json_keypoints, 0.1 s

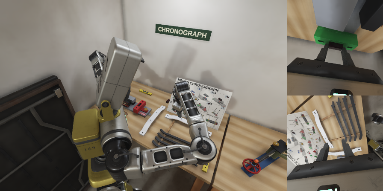R 441 18 292, 24 12 -96, -82 -50 -27, 42. L 111 611 87, -37 44 -82, -76 -65 0, 43. Base. Camera 63 -502 886, 22 76 -61, 96 -28 -1
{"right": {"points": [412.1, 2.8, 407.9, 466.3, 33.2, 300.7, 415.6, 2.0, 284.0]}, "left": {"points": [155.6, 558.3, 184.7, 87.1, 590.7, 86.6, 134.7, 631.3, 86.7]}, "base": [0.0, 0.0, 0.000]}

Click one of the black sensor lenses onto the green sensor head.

{"left": {"points": [155.9, 558.6, 181.6, 91.1, 594.1, 83.4, 131.2, 628.3, 83.5]}}
